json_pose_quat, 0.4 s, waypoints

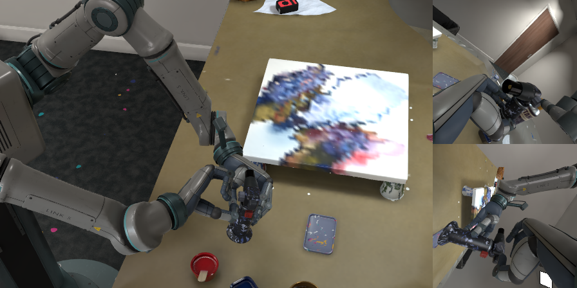R 608 243 1017, 67 64 -39, -62 76 18, 13, tips 17 26 104, 17 70 105, 6 37 87, -9 31 78, -19 33 70. L 615 266 946, 52 -84 -18, -81 -55 21, 28, tips 10 -16 122, 24 -58 122, 3 -58 124, -14 -57 121, -28 -54 107. Camera 1021 -245 1831, -48 50 -72, 75 66 -4
{"right": {"position": [0.608, 0.243, 1.017], "rotation": [0.491, -0.230, 0.800, 0.256], "gripper": 0.013, "thumb": [0.017, 0.026, 0.104], "index": [0.017, 0.070, 0.105], "middle": [0.006, 0.037, 0.087], "ring": [-0.009, 0.031, 0.078], "little": [-0.019, 0.033, 0.070]}, "left": {"position": [0.615, 0.266, 0.946], "rotation": [0.371, 0.706, -0.299, 0.524], "gripper": 0.028, "thumb": [0.010, -0.016, 0.122], "index": [0.024, -0.058, 0.122], "middle": [0.003, -0.058, 0.124], "ring": [-0.014, -0.057, 0.121], "little": [-0.028, -0.054, 0.107]}}

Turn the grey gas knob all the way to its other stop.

{"right": {"position": [0.621, 0.253, 1.012], "rotation": [0.483, -0.233, 0.805, 0.255], "ring": [-0.009, 0.031, 0.079], "little": [-0.017, 0.032, 0.071]}, "left": {"position": [0.615, 0.266, 0.947], "gripper": 0.013, "thumb": [0.016, -0.058, 0.105], "index": [0.020, -0.041, 0.116], "middle": [0.006, -0.036, 0.112], "ring": [-0.013, -0.050, 0.118]}}
